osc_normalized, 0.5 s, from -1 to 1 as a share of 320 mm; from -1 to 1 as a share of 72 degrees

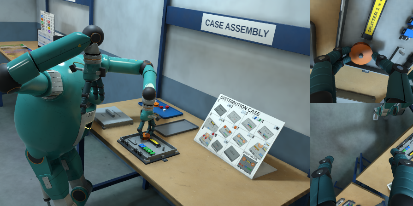R 298 -400 381, 1 0 -100, 0 100 0, 126, tips 0 -75 146, 12 74 147, -12 74 147. L 406 124 36, 0 0 -100, -44 -90 0, 46, tips 0 32 146, 12 -31 146, -12 -31 147. Base. Camera 678 -1378 780, -15 93 -34, 98 19 9

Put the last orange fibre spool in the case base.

[0.000, 0.000, 0.000, 0.000, 0.000, 0.000, -1.00, 0.000, 0.000, 0.000, 0.000, 0.000, 0.000, 0.000, 0.000, 0.000, -0.003, 0.036, 0.066, 0.000, 0.000, 0.000, 0.04, 0.000, 0.023, 0.001, 0.000, -0.019, 0.001, 0.000, -0.022, 0.001, 0.000, 0.000, 0.000]
